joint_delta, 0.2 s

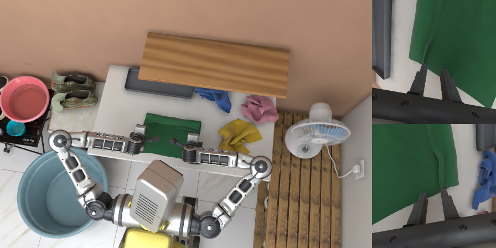R joints 105 38 -101 129 -117 83 5, 430 -102 826, 58 1 -81, 81 1 58, 26. L joints 125 39 -122 132 -114 67 9, 431 134 823, 58 0 -81, -81 0 -58, 26. Torso joints 221. Base. Camera -19 -168 2320, 32 7 -94, 16 -99 -2

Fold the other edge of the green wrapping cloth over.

R506500524487595508471500 L513508516488608499440500 B500500500
